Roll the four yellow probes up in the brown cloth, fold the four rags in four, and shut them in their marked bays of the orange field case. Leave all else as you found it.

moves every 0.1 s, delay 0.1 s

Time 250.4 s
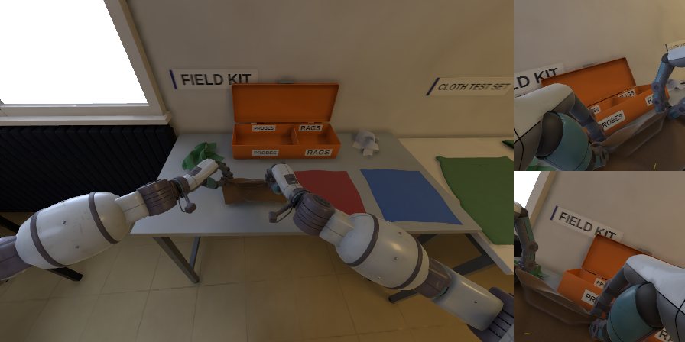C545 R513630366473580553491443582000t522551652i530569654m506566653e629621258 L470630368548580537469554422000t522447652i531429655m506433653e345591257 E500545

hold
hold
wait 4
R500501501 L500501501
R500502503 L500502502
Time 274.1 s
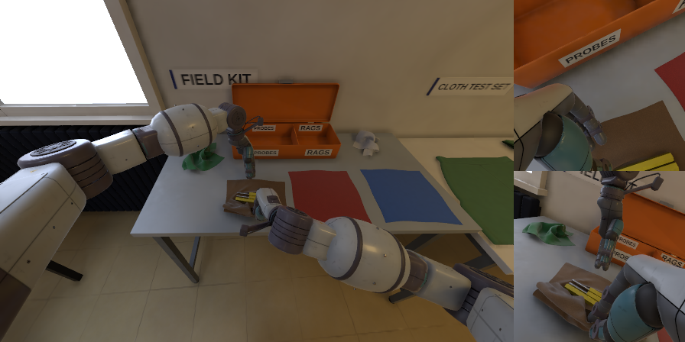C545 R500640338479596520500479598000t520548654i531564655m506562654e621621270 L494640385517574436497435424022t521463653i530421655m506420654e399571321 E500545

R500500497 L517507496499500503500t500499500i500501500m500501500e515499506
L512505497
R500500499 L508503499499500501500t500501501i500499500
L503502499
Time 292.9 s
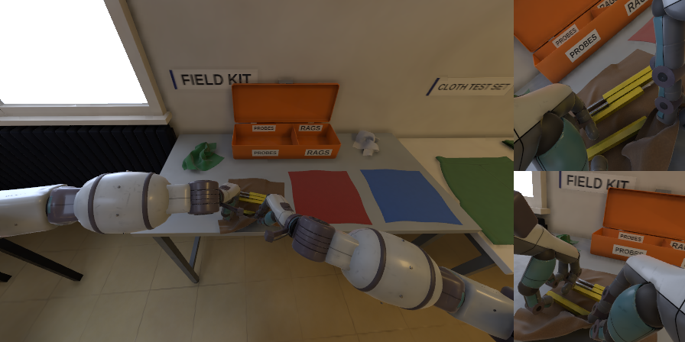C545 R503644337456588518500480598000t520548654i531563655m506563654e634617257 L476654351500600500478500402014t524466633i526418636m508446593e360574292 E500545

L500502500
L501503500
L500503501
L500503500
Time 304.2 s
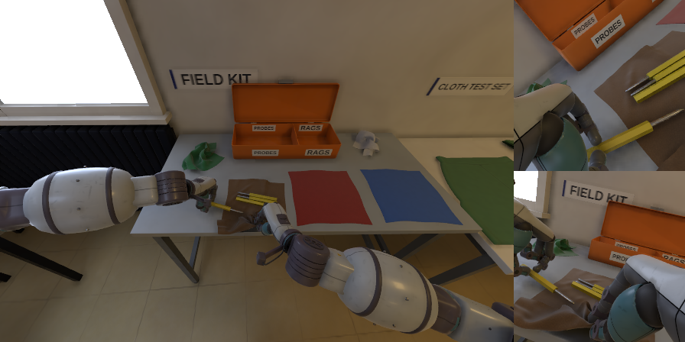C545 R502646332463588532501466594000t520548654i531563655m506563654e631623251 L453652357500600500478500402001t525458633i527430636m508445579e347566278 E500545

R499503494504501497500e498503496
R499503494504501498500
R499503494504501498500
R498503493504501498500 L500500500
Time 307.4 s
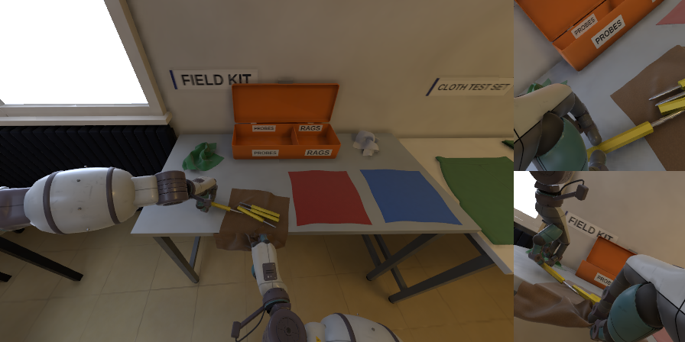C545 R499652313486574565500434575000t520548654i531563655m506563654e621637231 L453652357500600500478500402001t525458633i527430636m508445579e348566279 E500545

R499500496
hold
R500500499
hold
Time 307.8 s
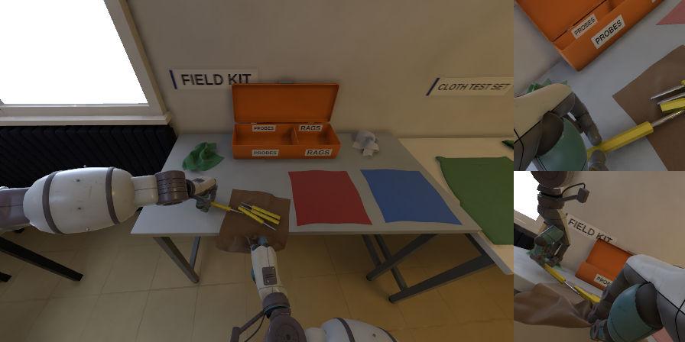C545 R499653311486574566500433574000t520548654i531563655m506563654e621637230 L453652357500600500478500402001t525458633i527430636m508445579e347566279 E500545

hold
hold
hold
hold
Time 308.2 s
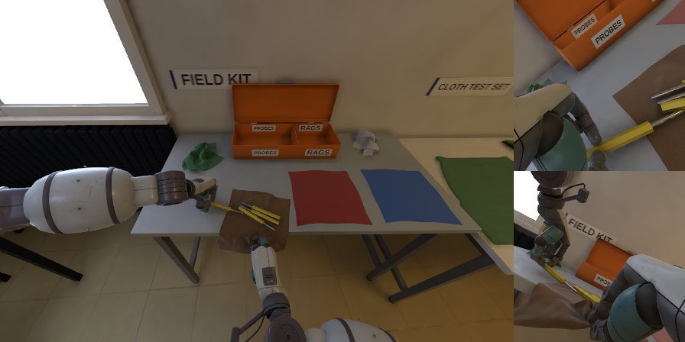C545 R499653311486574566500433574000t520548654i531563655m506563654e621637230 L453652357500600500478500402001t525458633i527430636m508445579e347566279 E500545

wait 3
Rt503514495i499492497m500499499
Rt502504498i499502500m500505500
Rt502498499i499510501m500508501
Rt502498499i499508499m500508501
Ri500511499
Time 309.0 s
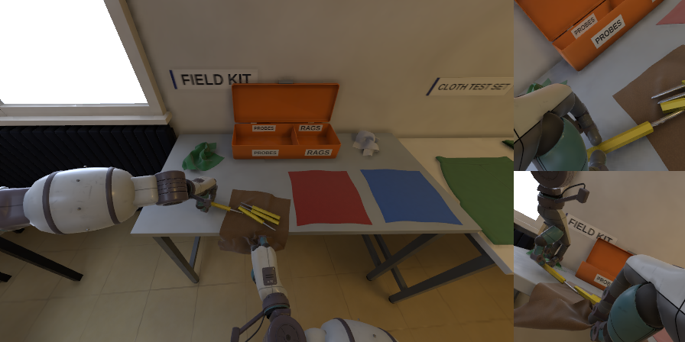C545 R499653311486574566500433574000t520546653i530565656m506569654e621637230 L453652357500600500478500402001t525458633i527430636m508445579e347566279 E500545

Ri500506498
Ri500502500
Rt500498500i500501500m500502500
Rt500497500i500501500
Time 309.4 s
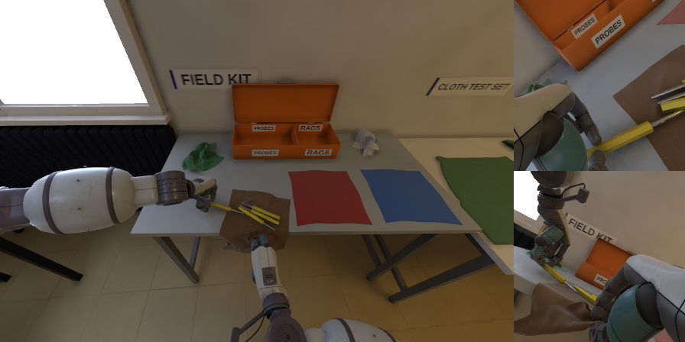C545 R499653311486574566500433574007t521545653i530573654m506572655e621637230 L453652357500600500478500402001t525458633i527430636m508445579e347566279 E500545

hold
Rt500496500i500504500m500504500
R501500499
hold
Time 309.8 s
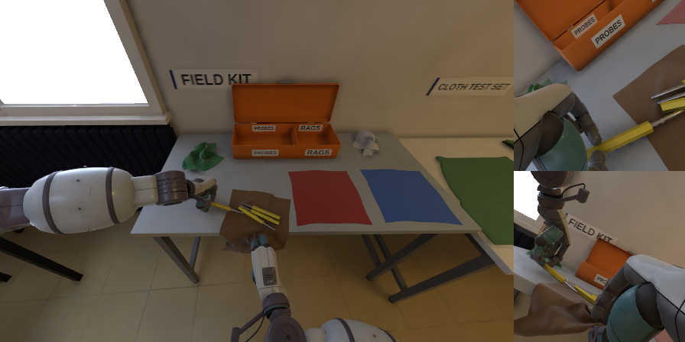C545 R499653311486574566500433574012t521541653i530575654m506574655e621637230 L453652357500600500478500402001t525458633i527430636m508445579e347566279 E500545

Rt500498500m500502500
Rt500497500i500503500m500503500
hold
hold
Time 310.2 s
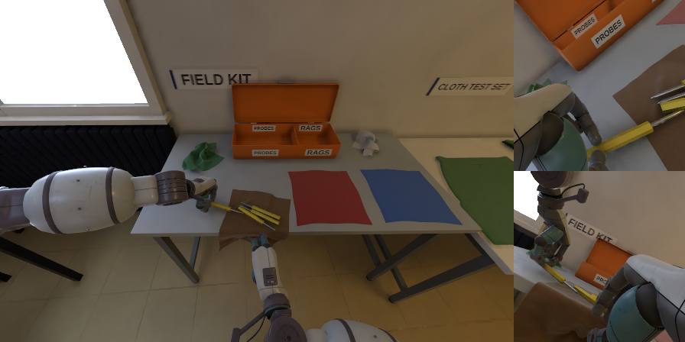C545 R499653311486574566500433574019t521538653i530578654m506578655e621637230 L453652357500600500478500402001t525458633i527430636m508445579e347566279 E500545

Rt501498500i500502500m500502500
Rt501496500i500503500m500503500
hold
Rt500498500
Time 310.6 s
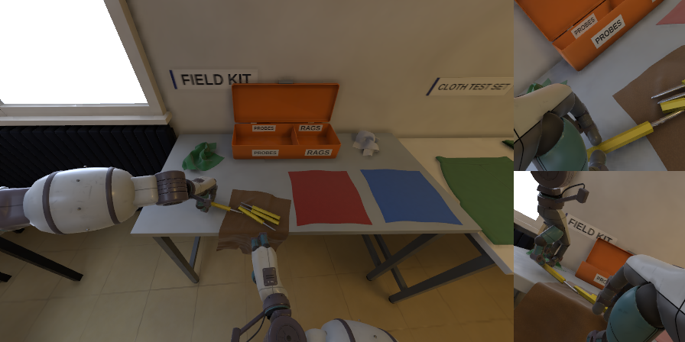C545 R499653311486574566500433574027t521534653i530582654m506582655e621637230 L453652357500600500478500402001t525458633i527430636m508445579e347566279 E500545

Rt500498500i500502500m500502500
R500500499t500497500i500503500m500503500
Rm500503500
hold
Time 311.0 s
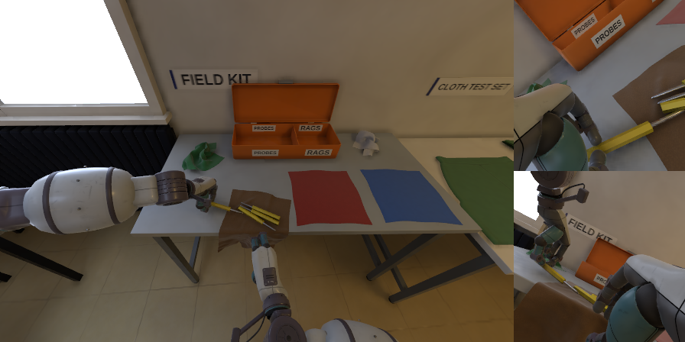C545 R499653311486574566500433574031t521532653i530584654m506584655e621637230 L453652357500600500478500402001t525458633i527430636m508445579e347566279 E500545

hold
hold
R500496497
R501491494499500500500
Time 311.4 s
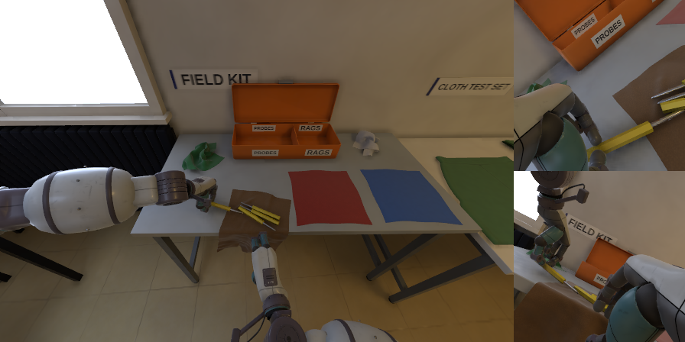C545 R499653311486574566500433574034t521531653i530585654m506586655e621637230 L453652357500600500478500402001t525458633i527430636m508445579e347566279 E500545

R502484491497501499500
R502478493494502499500t500502500m500498500
R503474503490502499500m500499500e492503513
R504474516487503499500t500506499i500498500m500498499e487504526
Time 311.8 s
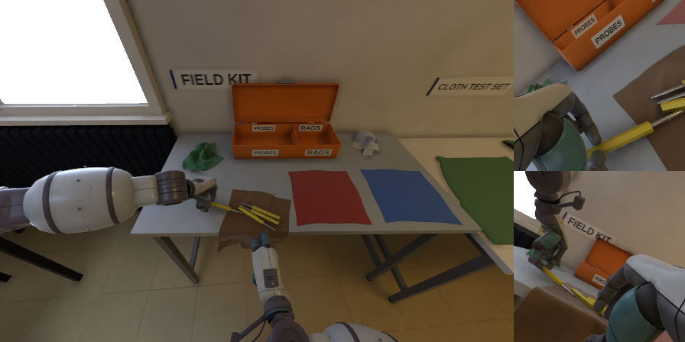C545 R500647308487577563500437577034t521531653i530585654m506585655e620637229 L453652357500600500478500402001t525458633i527430636m508445579e347566279 E500545

R505476526485504498500t500502500m500498500e483504535
R504479529484504498500t500503500i500496500m500496500e478505538
R504480531484503498500i500496500e477503541
R504482531483503498500i500499500m500499500e475502542
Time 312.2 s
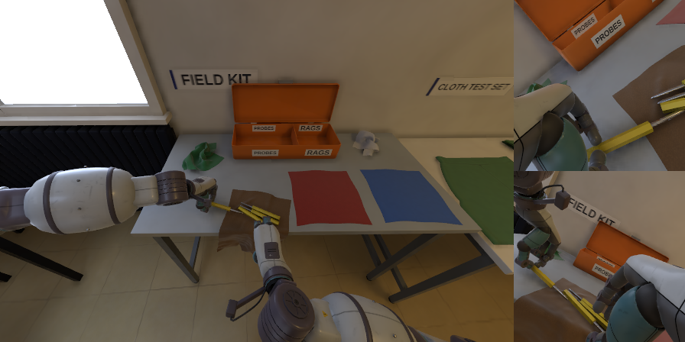C545 R502637317491589544504456590026t522535653i530582654m506581654e612639245 L453652357500600500478500402001t525458633i527430636m508445579e347566279 E500545

R505483532484504498500t500506499i500497499m500498499e474500542
R505486533484504498500t500501500i500498500m500497500e474497541
R505493536484503498500t500502501i500497501m500496501e476496538
R504498539484503499500t500501501i500498501m500496501e478494535
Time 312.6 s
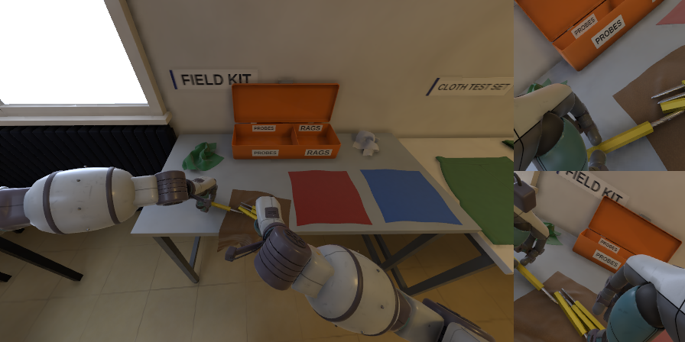C545 R504632327494597525506475597020t522539652i530579654m506579654e605639258 L453652357500600500478500402001t525458633i527430636m508445579e347566279 E500545

R505503541484503499500t500503500i500496500
R505506542484503499500t500503499m500498499
R505509543484503499500t500501500m500498500
R505511543485503499500t500503500i500496500m500496500
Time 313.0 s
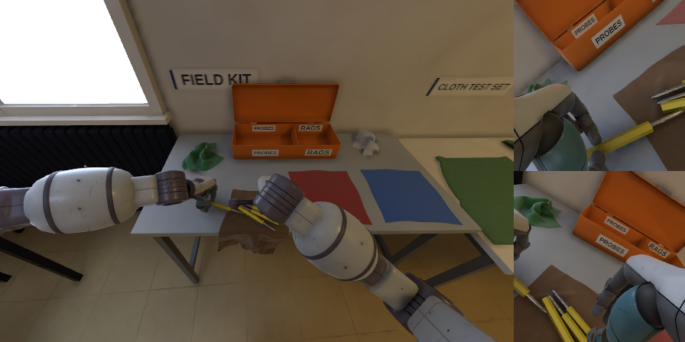C545 R506633344496600499510501599014t522541653i530575654m506575654e594636274 L453652357500600500478500402001t525458633i527430636m508445579e347566279 E500545

R505513542486502499500i500496500e484490526
R505517539487502500500t500504500e486490523
R503520530491502500500t500503499i500498499m500498499
R502522520496501500500t499500500i500499500m500499500
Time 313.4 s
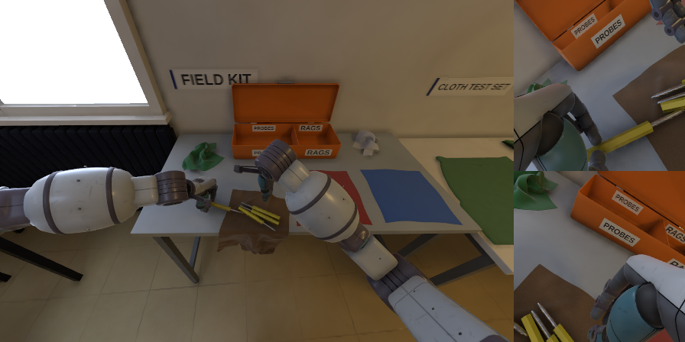C545 R507638358497598480513520597007t522544653i530572654m506571655e588633282 L453652357500600500478500402001t525458633i527430636m508445579e348566279 E500545

R501518510499500500500t499500500m500499500
R501514504t500505499i500497499m500498499
R500508502t500500501i501500500m499500500
Rt500501500i500499500
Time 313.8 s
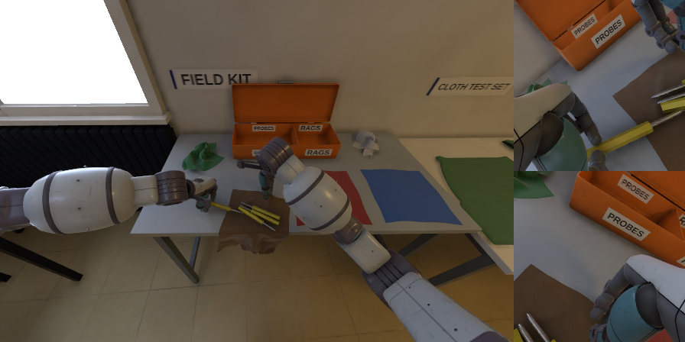C545 R508645364497597475514525596004t521546653i530570654m506570654e587633283 L453652357500600500478500402001t525458633i527430636m508445579e347566279 E500545

Rt500498501i500502501m500501501
hold
hold
R500501499
R500502500
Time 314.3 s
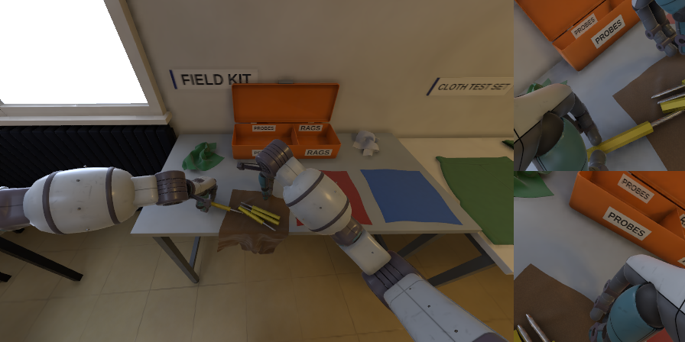C545 R508646364497597476514524596005t521545653i530571655m506571655e587633282 L453652357500600500478500402001t525458633i527430636m508445579e347566279 E500545

R500503500
R500503500
R500504500
R500504500
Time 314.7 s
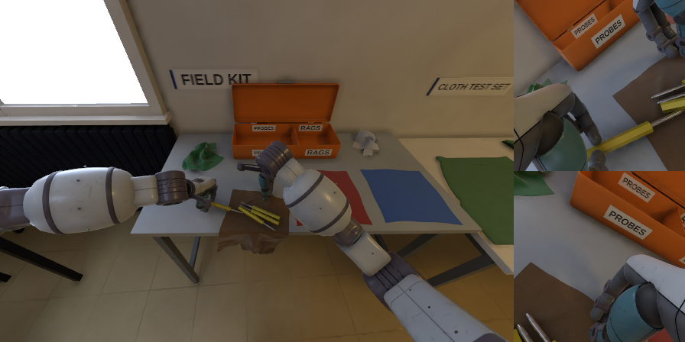C545 R508648364497597476514524596005t521545653i530571655m506571655e587633282 L453652357500600500478500402001t525458633i527430636m508445579e347566279 E500545

R500503500
R500503500
R500503500
R500504500
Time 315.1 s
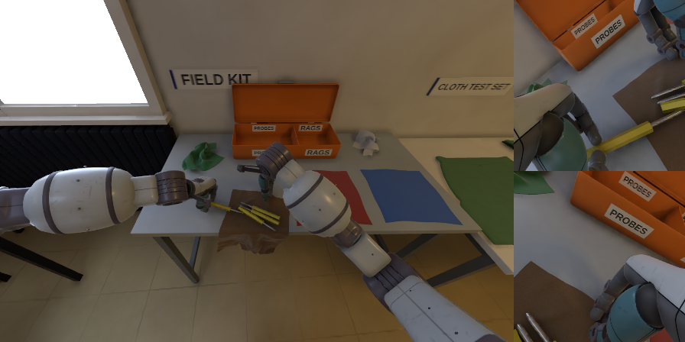C545 R508649364497597476514524596005t521545653i530571655m506571655e587634281 L453652357500600500478500402001t525458633i527430636m508445579e347566279 E500545

R500504500
R500504499
R500503499
R500504499
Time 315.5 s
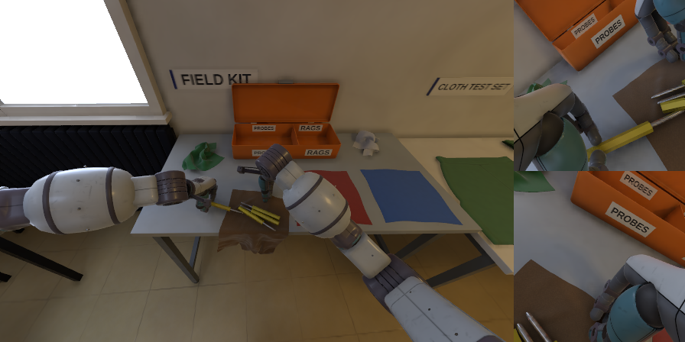C545 R508650364497597476514524596005t521545653i530570654m506571655e587634280 L453652357500600500478500402001t525458633i527430636m508445579e347566279 E500545

R500505500
R500500500
Rm500501500
hold
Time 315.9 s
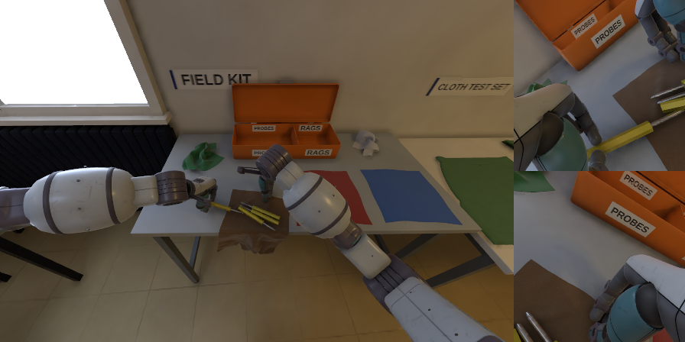C545 R508650364497597476514524596005t521545653i530570654m506570655e587634280 L453652357500600500478500402001t525458633i527430636m508445579e347566279 E500545

hold
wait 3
R500501501i500502501
R499501502
R499502504500499500500
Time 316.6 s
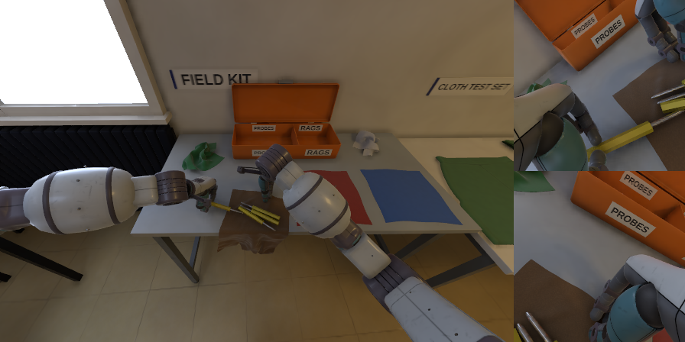C545 R508650364497597476514524596005t521545653i530570654m506571655e587634280 L453652357500600500478500402001t525458633i527430636m508445579e347566279 E500545

R499502505
R500502507500499500500
R499501508500498500500i500504501
R499501509i501505501
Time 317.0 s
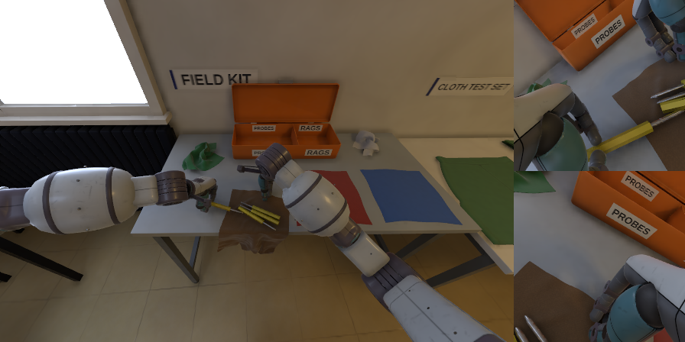C545 R508650366497597476513524596004t521545653i530568654m506571655e586634282 L453652357500600500478500402001t525458633i527430636m508445579e347566279 E500545

R499502509500498500500
R500502508i501506502
R500501508500498500500i500506502
R499502508
